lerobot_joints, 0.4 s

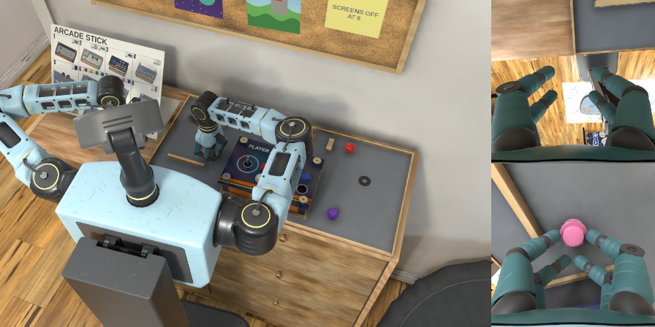R joints 88 12 -102 85 88 -78 98, 459 10 36, 0 0 -100, 91 -42 0, 28, tips 19 -22 131, 19 23 131, -19 9 128, -19 -11 128. L joints 112 69 -104 137 -80 89 -33, 334 214 160, 0 0 -100, -17 -98 0, 44, tips 18 30 131, 19 -30 132, -19 -30 131, -19 30 131. Torso joints 803. Base. Camera -392 -354 1227, 57 17 -81, 26 -96 -1
{"right_j1.pos": 87.5, "right_j2.pos": 12.0, "right_j3.pos": -101.8, "right_j4.pos": 84.9, "right_j5.pos": 88.5, "right_j6.pos": -77.5, "right_j7.pos": 98.1, "right_grip.pos": 25, "right_thumb_x.pos": 18.6, "right_thumb_y.pos": -21.6, "right_thumb_z.pos": 130.8, "right_index_x.pos": 18.6, "right_index_y.pos": 22.8, "right_index_z.pos": 130.8, "right_middle_x.pos": -18.6, "right_middle_y.pos": 8.6, "right_middle_z.pos": 127.5, "right_ring_x.pos": -18.6, "right_ring_y.pos": -10.6, "right_ring_z.pos": 128.0, "left_j1.pos": 112.1, "left_j2.pos": 69.1, "left_j3.pos": -103.8, "left_j4.pos": 137.4, "left_j5.pos": -79.7, "left_j6.pos": 89.0, "left_j7.pos": -32.7, "left_grip.pos": 40, "left_thumb_x.pos": 18.5, "left_thumb_y.pos": 30.3, "left_thumb_z.pos": 131.2, "left_index_x.pos": 18.6, "left_index_y.pos": -30.4, "left_index_z.pos": 131.5, "left_middle_x.pos": -18.6, "left_middle_y.pos": -30.2, "left_middle_z.pos": 131.3, "left_ring_x.pos": -18.6, "left_ring_y.pos": 30.3, "left_ring_z.pos": 130.8, "t1.pos": 803.3, "forward.pos": 0.0, "left.pos": 0.0, "turn_left.pos": 0.0}

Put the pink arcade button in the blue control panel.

{"right_j1.pos": 88.8, "right_j2.pos": 12.3, "right_j3.pos": -100.8, "right_j4.pos": 85.6, "right_j5.pos": 89.5, "right_j6.pos": -78.9, "right_j7.pos": 98.2, "right_grip.pos": 12, "right_thumb_x.pos": 18.6, "right_thumb_y.pos": -10.9, "right_thumb_z.pos": 127.9, "right_index_x.pos": 18.6, "right_index_y.pos": 5.8, "right_index_z.pos": 125.8, "right_middle_x.pos": -18.6, "right_middle_y.pos": 5.1, "right_middle_z.pos": 126.2, "right_ring_x.pos": -18.6, "right_ring_y.pos": -7.3, "right_ring_z.pos": 126.8, "left_j1.pos": 112.1, "left_j2.pos": 69.2, "left_j3.pos": -103.8, "left_j4.pos": 137.5, "left_j5.pos": -79.8, "left_j6.pos": 89.0, "left_j7.pos": -32.7, "left_grip.pos": 40, "left_thumb_x.pos": 18.5, "left_thumb_y.pos": 30.5, "left_thumb_z.pos": 131.2, "left_index_x.pos": 18.6, "left_index_y.pos": -30.7, "left_index_z.pos": 131.5, "left_middle_x.pos": -18.6, "left_middle_y.pos": -30.5, "left_middle_z.pos": 131.3, "left_ring_x.pos": -18.6, "left_ring_y.pos": 30.6, "left_ring_z.pos": 130.9, "t1.pos": 803.4, "forward.pos": 0.0, "left.pos": -0.1, "turn_left.pos": 0.0}
